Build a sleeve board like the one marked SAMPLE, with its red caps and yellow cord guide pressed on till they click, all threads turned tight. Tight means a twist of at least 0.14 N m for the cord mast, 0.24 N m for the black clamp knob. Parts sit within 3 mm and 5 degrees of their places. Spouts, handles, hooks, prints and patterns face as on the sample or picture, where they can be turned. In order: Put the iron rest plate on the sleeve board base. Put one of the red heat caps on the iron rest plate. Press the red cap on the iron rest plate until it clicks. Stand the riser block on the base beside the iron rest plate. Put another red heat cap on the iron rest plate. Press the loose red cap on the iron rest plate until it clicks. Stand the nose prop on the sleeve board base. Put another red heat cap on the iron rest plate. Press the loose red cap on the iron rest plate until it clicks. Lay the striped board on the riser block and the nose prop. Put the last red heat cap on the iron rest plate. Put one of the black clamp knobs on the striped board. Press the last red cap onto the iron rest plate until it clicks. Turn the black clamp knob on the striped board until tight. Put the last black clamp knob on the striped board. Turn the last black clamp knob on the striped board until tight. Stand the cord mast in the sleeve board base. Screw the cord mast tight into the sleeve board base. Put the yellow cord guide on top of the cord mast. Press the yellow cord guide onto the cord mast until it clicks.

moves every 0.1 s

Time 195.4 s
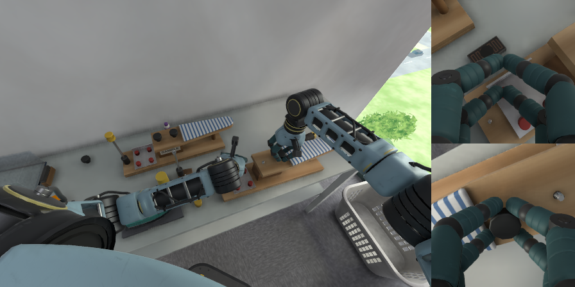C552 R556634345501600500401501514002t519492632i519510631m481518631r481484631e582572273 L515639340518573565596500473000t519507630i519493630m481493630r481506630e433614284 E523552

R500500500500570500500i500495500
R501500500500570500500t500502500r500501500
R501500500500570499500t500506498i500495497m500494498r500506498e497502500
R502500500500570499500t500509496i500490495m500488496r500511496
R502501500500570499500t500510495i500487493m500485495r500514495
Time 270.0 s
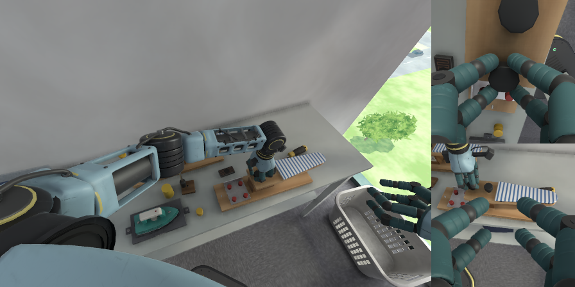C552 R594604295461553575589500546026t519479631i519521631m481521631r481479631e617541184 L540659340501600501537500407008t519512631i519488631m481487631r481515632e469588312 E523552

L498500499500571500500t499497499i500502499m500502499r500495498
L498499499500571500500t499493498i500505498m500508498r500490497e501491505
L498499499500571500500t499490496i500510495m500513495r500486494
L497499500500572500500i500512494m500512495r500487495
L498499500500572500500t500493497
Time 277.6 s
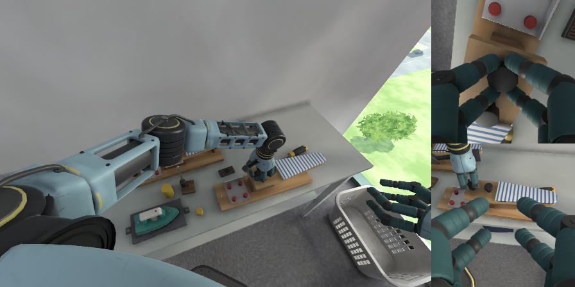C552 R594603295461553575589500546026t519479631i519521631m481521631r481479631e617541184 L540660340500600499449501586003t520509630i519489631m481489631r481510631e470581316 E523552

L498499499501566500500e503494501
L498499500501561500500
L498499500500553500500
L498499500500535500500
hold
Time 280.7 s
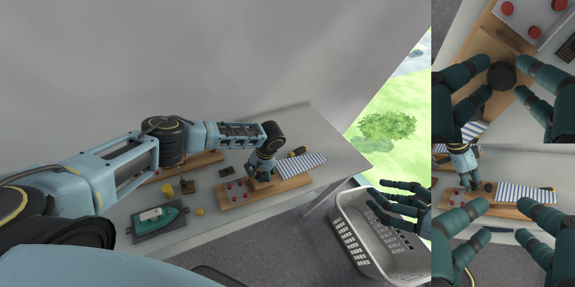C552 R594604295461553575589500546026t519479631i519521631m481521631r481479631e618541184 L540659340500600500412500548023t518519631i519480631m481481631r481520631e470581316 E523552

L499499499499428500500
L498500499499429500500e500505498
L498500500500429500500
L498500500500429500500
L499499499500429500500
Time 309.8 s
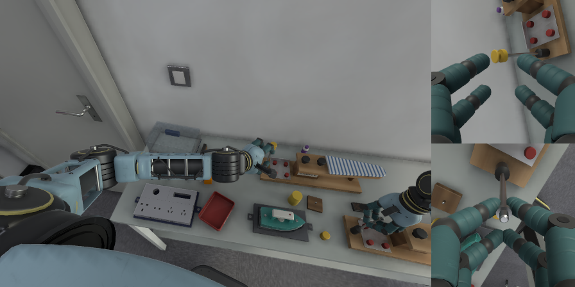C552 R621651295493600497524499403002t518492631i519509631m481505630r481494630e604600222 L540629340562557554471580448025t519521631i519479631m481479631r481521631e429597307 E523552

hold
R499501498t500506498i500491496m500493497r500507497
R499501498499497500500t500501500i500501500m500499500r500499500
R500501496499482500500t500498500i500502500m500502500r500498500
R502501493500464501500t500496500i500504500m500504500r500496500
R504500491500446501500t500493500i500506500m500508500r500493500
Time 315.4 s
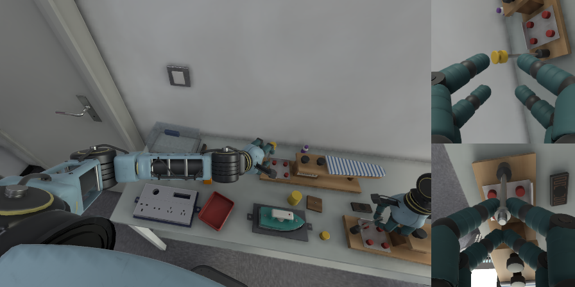C552 R630652294507600495543501590002t518491631i519509630m481505630r481494630e614587221 L540629339562557554471580448025t519521631i519479631m481479631r481521631e429597307 E523552

R491499491499570499500
R489499493499570500500
R488499495499571499500
R487499497500571499500
R487500499500570499500
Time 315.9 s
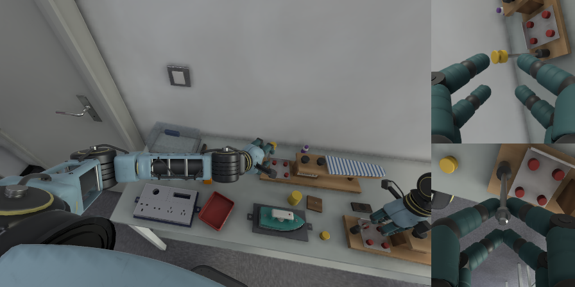C552 R626652291500600491600501506002t518491631i519510630m481505630r481494630e610593221 L540629340562557554471580448025t519521631i519479631m481479631r481521631e429597307 E523552

R487500502500570499500e490512502
R488499504500570500500
R489500506500570500500
R491500507500565500500
R493500507499556499500
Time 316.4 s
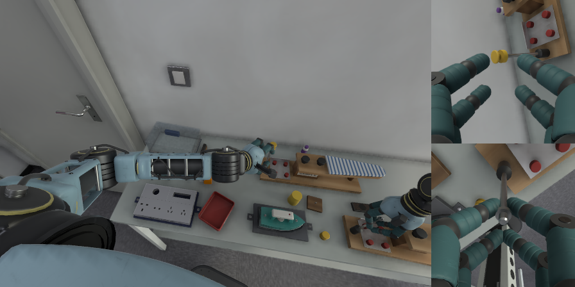C552 R622652293492600496557501418002t518492631i519510630m481505630r481494630e606599221 L540629340562557554471580448025t519521631i519479631m481479631r481521631e429597307 E523552

R496500505499537499500
hold
R499500500500505500500
hold
hold
R499499499t500505498i500492497m500493497r500507497
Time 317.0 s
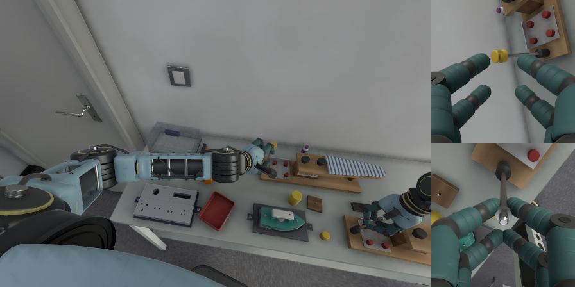C552 R621652294492600497535500407002t518492631i519510630m481505630r481494630e603601222 L540629340562557554471580448025t519521631i519479631m481479631r481521631e429597307 E523552

R499498499500497500500t500501500i500501500m500499500r500499500
R500498497500482500500t500498500i500502500m500502500r500498500
R502499495500464500500t500496500i500504500m500504500r500496500
R504499493501447501500t500493500i500506500m500508500r500493500
R507499492501437501500i500506500m500508500
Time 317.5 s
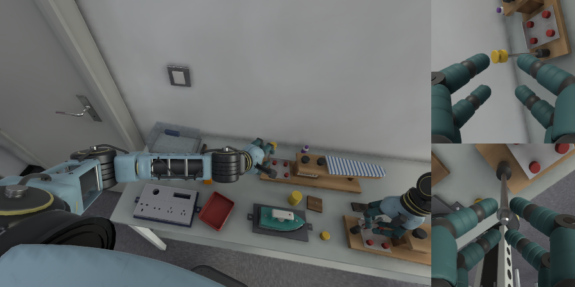C552 R622652293493600494565500424010t518488631i519514631m481509630r481490630e605599221 L540629339562557554471580448025t519521631i519479631m481479631r481521631e429597307 E523552

R508499494501432501500i500503500r500494500
R509499496500430501500i500501500e514483500
R510499498500430501500i500499500m500502501r500498501
R510498500500430501500
R509499501501430501500
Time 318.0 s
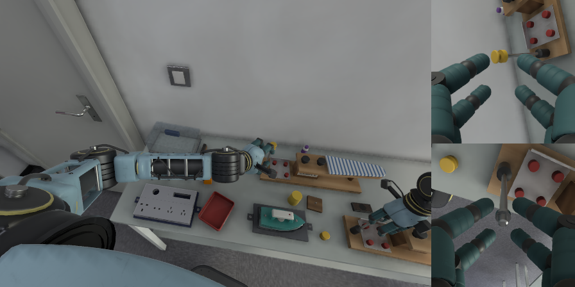C552 R627651291501600491596501529017t518484631i519517631m481516631r481484631e611592221 L540629339562557554471580448025t519521631i519479631m481479631r481521631e429597307 E523552

R508499504501430501500
R507499505501430501500
R506499508500430500500
R504499509500430500500
R501499510501430500500
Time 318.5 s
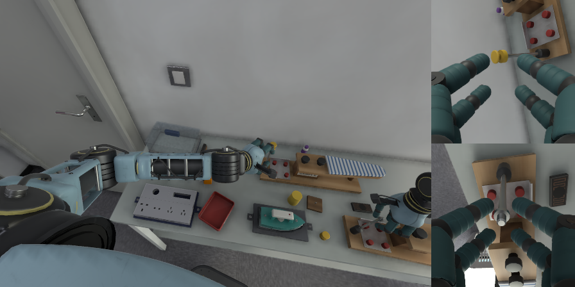C552 R630651294508600496532501595017t518484631i519516631m481516631r481484631e614588221 L540629339562557554471580448025t519521631i519479631m481479631r481521631e429597307 E523552

R499499509501430501500
R497499509500430501500
R495499509500429501500
R493499508500429501500
R492499506501430501500
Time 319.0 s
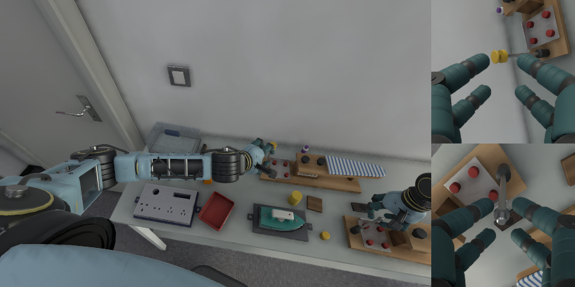C552 R628651299506600505425501566017t518484631i519516631m481516631r481484631e616585221 L540629339562557554471580448025t519521631i519479631m481479631r481521631e429597307 E523552

R490499504501430500500
R488499502501430500500
R488498501501429500500
R489499499500430501500e504491503
R489499496500431501500e504491503
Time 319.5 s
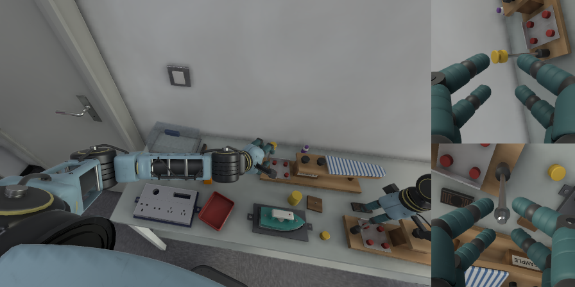C552 R624651300498600508406501467017t518484631i519516631m481516631r481484631e617582220 L540629339562557554471580448025t519521631i519479631m481479631r481521631e429597307 E523552

R491499495500436501500e502495502
R492499494501444500500e501498501
R495499495500463500500
R497499497500481500500
hold
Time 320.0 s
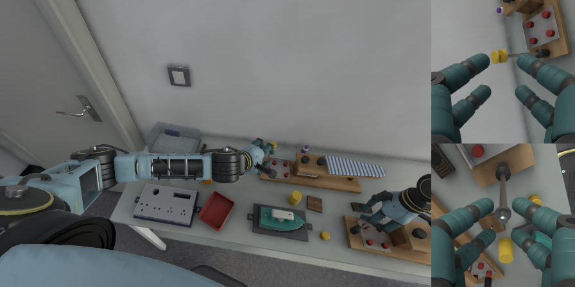C552 R622651298493600505443501418017t518484631i519516631m481516631r481484631e618580221 L540629339562557554471580448025t519521631i519479631m481479631r481521631e429597307 E523552

hold
hold
R499499499t501505500i500495500m500494500r500506500
hold
Rt500505500m500494500r500506500
Rt500505500i500495500m500494500r500506500
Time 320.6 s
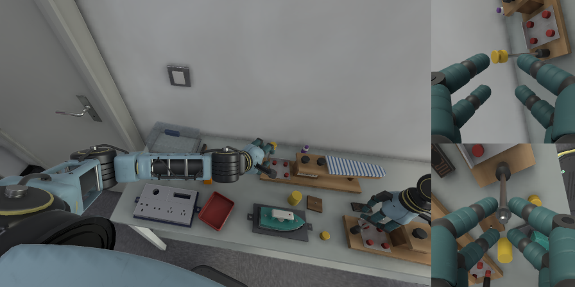C552 R622651298493600505443500418008t519488631i519512631m481511631r481489631e618580221 L540629339562557554471580448025t519521631i519479631m481479631r481521631e429597307 E523552

Rt500505500i500495500m500494500r500506500
R499499499500503500500t500503500m500494500r500506500
R501499501500518500500t500503498i500495497m500495497r500505497
R503500503500536500500t500507496i500489494m500490494r500510494
R505500504500553500500t500511494i500484492m500485491r500515491
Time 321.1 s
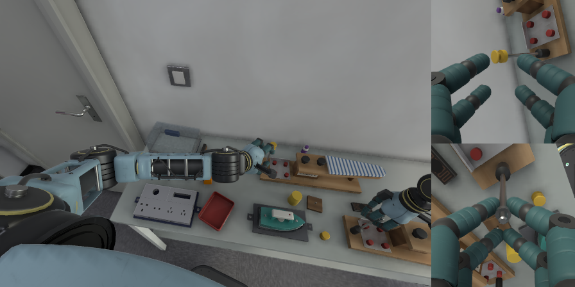C552 R622652299494600506429500429004t518490631i519510631m481506631r481494631e618580220 L540629339562557554471580448025t519521631i519479631m481479631r481521631e429597307 E523552

R507499504500563499500i500485493m500486492
R508499502500568499500i500485493m500486493
R509499500500570499500t500510496
R509499498500570499500
R508499496500570499500
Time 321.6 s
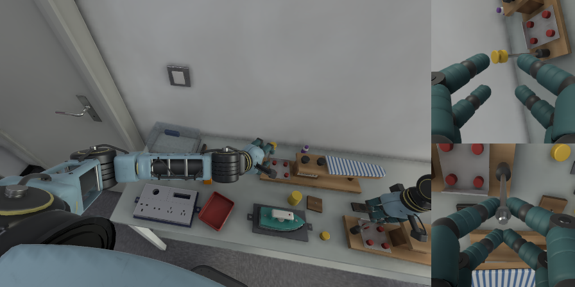C552 R626652300502600508402501521002t518491630i519510630m481505630r481495630e617583220 L540629339562557554471580448025t519521631i519479631m481479631r481521631e429597307 E523552

R507499494500570499500
R506499492500571500500
R504499490500571500500e497505503
R502499489499571500500e497505503
R500499489499570499500
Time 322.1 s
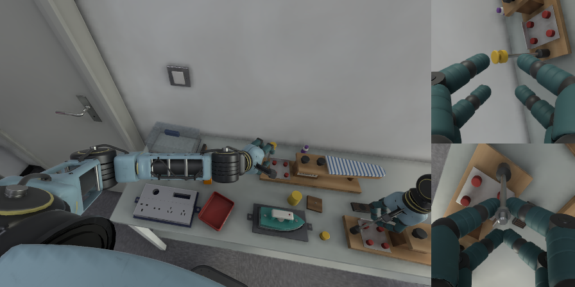C552 R630652297508600503461500592002t518491631i519509630m481505630r481495630e615585220 L540629339562557554471580448025t519521631i519479631m481479631r481521631e429597307 E523552

R498499489499570499500
R495499489500570499500
R493499490500570499500
R492499491500570499500
R490499493499571499500
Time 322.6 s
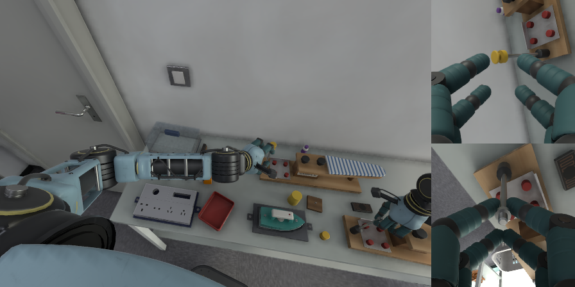C552 R629652292506600494569501572002t518491631i519509630m481505630r481495630e613589220 L540629339562557554471580448025t519521631i519479631m481479631r481521631e429597307 E523552

R489499495499571499500
R488499497499570499500
R488500499500570499500e491511502
R488500501500570499500e491511502
R488500503500570499500
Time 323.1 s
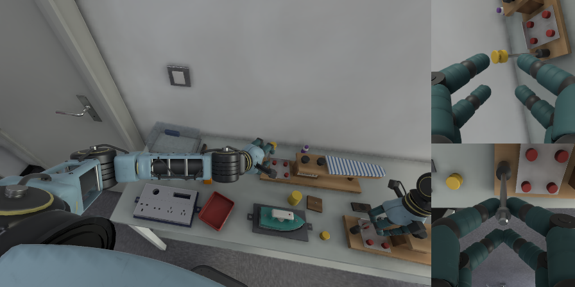C552 R624652291497600491597500475002t518491631i519509630m481505630r481495630e609594221 L540629340562557554471580448025t519521631i519479631m481479631r481521631e429597307 E523552

R489500505500569500500
R491500506500564500500
R493500506499556500500
R496499504499537499500
hold
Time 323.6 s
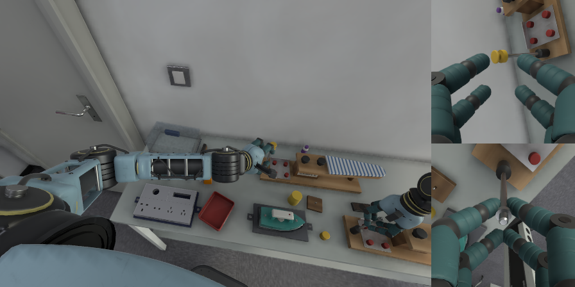C552 R621652294491600496545501411002t518492631i519510630m481505630r481495630e604600222 L540629339562557554471580448025t519521631i519479631m481479631r481521631e429597307 E523552

hold
R499500499500501500500
hold
hold
R499499499t500506498i499490496m500491496r500509496
R499498499500497500500t500502499i500497499m500497499r500503499
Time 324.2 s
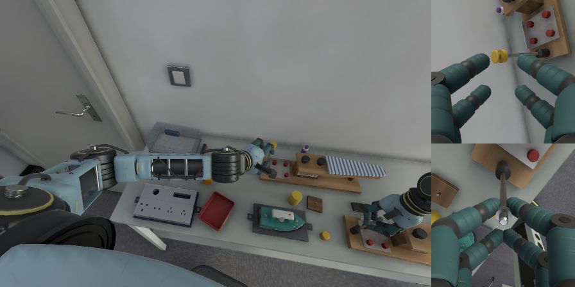C552 R621652294491600497536500407003t518491631i519510631m481506630r481494630e604600222 L540629339562557554471580448025t519521631i519479631m481479631r481521631e429597307 E523552

R500498497500482500500t500499500i500501500m500501500r500499500
R502499495501464500500t500497500i500503500m500503500r500497500
R504499493501447500500t500495500i500505500m500505500r500495500
R506499493501437501500t500493500i500506500m500507500r500492500
R508498494500432501500t500495500m500507500
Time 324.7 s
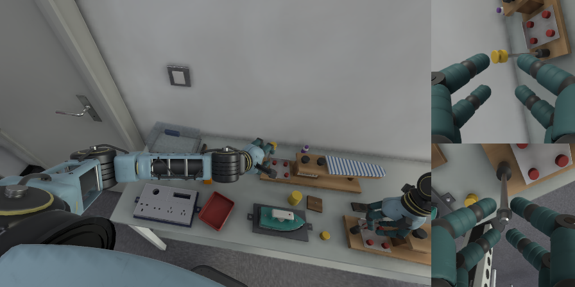C552 R623651292495600493585501448015t518485631i519516631m481512631r481488631e607597221 L540629339562557554471580448025t519521631i519479631m481479631r481521631e429597307 E523552

R509499495500430501500t500498500i500501500e514483500
R510499497500430501500r500497500
R510499499501430501500i500499500
R509499502501430501500
R508499504501430501500
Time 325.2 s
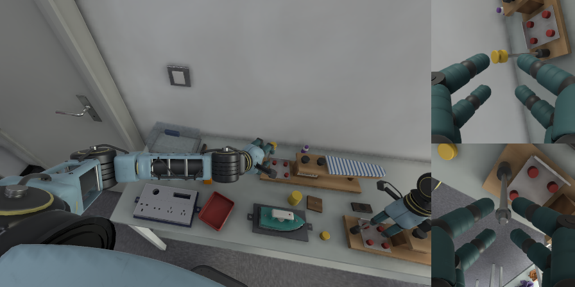C552 R627651291503600491592501539016t518484631i519516631m481515631r481484631e612591220 L540629339562557554471580448025t519521631i519479631m481479631r481521631e429597307 E523552

R507499506500430500500
R506498508500430500500m500501500
R503499509500430500500
R501499510501430501500
R499499509501430501500
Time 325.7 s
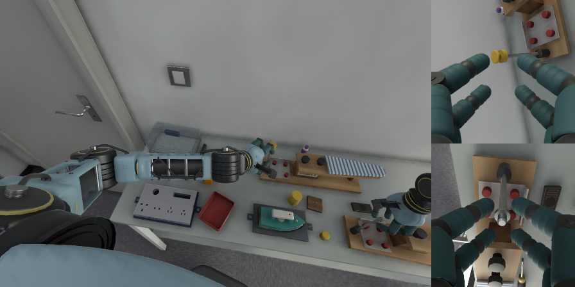C552 R630652296509600499500501600016t518484631i519516631m481516631r481484631e615587221 L540629339562557554471580448025t519521631i519479631m481479631r481521631e429597307 E523552

R497499509501430501500
R495499509500430501500
R493499508500430501500
R491499507500429500500
R490499505501429500500
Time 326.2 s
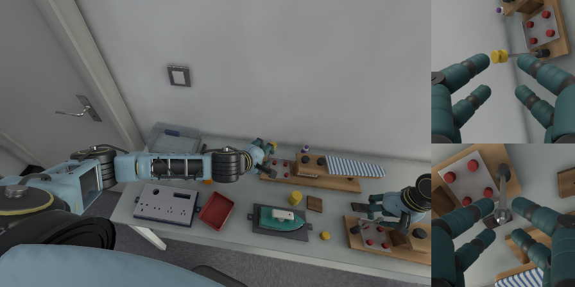C552 R628652299505600506419501558016t518484631i519516631m481516631r481484631e616584221 L540629339562557554471580448025t519521631i519479631m481479631r481521631e429597307 E523552

R489499503501430501500
R489499500500430501500
R489499498500430501500e504491502
R489499496501430500500e504492502
R491498495501436500500
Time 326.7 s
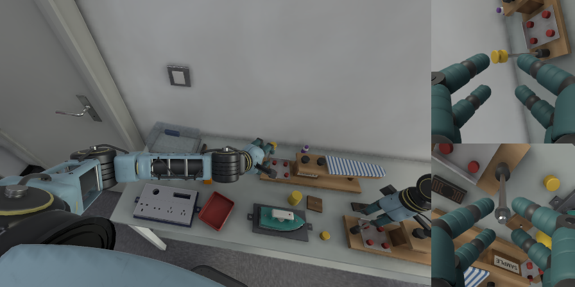C552 R623652300496600507414501448016t518484631i519516631m481516631r481484631e618581221 L540629339562557554471580448025t519521631i519479631m481479631r481521631e429597307 E523552

R492499494501444500500
R495499495500463500500
hold
hold
hold
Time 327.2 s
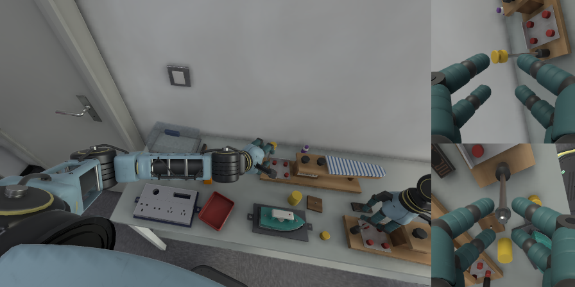C552 R622651298493600505443500418016t518484631i519516631m481516631r481484631e618580220 L540629339562557554471580448025t519521631i519479631m481479631r481521631e429597307 E523552

R499499499500500500500
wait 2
Rt500504500i500495500m500496500r500504500
hold
Rt500505500r500504500
Rt500505500i500495500m500496500r500505500
Rt500505500i500495500m500496500
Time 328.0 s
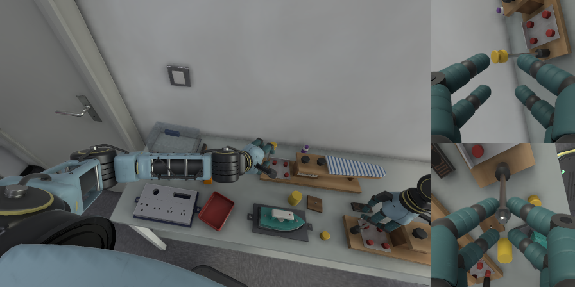C552 R622651298493600505443500418005t518489631i519511631m481512631r481489631e618580220 L540629339562557554471580448025t519521631i519479631m481479631r481521631e429597307 E523552

R499499500500503500500t501500500i500495500m500496500r500504500
R500499502500517500500i500500499m500496500r500505500
R502499503500535500500i500501499m500496500
R505500504500553500500m500496500r500504500
R507500504500563500500t500501499i500497499m500500499r500501499
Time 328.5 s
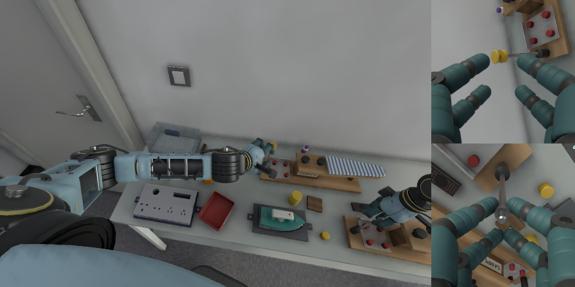C552 R623651300496600507413500450007t519489631i519511631m481507631r481493631e618581220 L540629339562557554471580448025t519521631i519479631m481479631r481521631e429597307 E523552

R509499503500568499500t500506498i500491497m500494497r500507497
R509499500500570499500t500509496i500485494m500488494r500512493
R509499498500571499500t500511495i500483492m500485492r500515492
R509499496500571499500m500486493
R508499494500570499500t500510496
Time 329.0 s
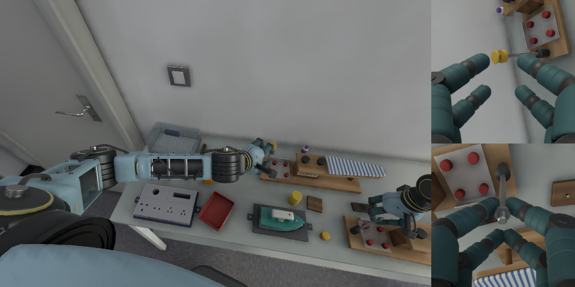C552 R628652300505600507414501550002t519490630i519509631m481506630r481495630e617583220 L540629339562557554471580448025t519521631i519479631m481479631r481521631e429597307 E523552

R506499492500570499500
R504499490500570500500
R503499489500570500500
R500499489500570500500e497505503
R498499489499570499500
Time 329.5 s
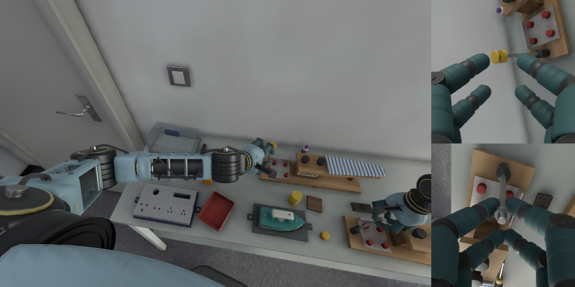C552 R630652296508600501491500600002t519490630i519509631m481506630r481495630e615586220 L540629339562557554471580448025t519521631i519479631m481479631r481521631e429597307 E523552

R496499489499570499500
R494499490499570499500
R491499491500571499500
R490499492500571499500
R489499494500570499500
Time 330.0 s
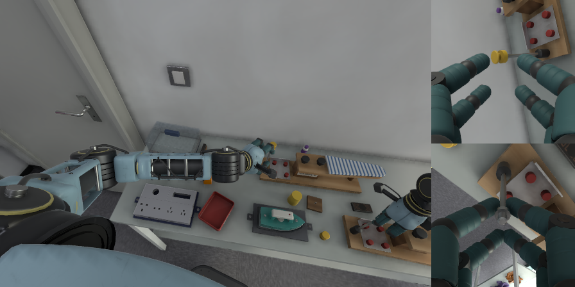C552 R628652292504600492588500547002t519491630i519509631m481506630r481495630e613590220 L540629339562557554471580448025t519521631i519479631m481479631r481521631e429597307 E523552

R488499497499570500500
R487499499499570500500
R487499501499570499500
R488500503500570499500e490512503
R489500505500569499500
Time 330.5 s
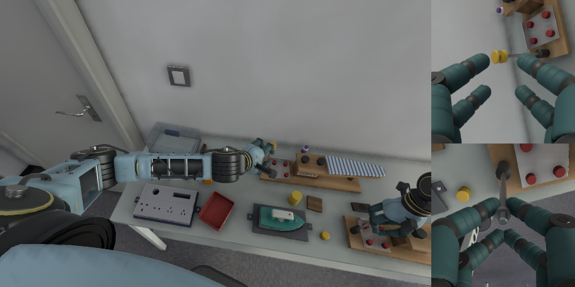C552 R623652292495600492584500446002t519491630i519509631m481506630r481495630e608596221 L540629339562557554471580448025t519521631i519479631m481479631r481521631e429597307 E523552

R491500506500564499500
R493500507499556499500
R495500505499537499500
hold
R498499500500505500500
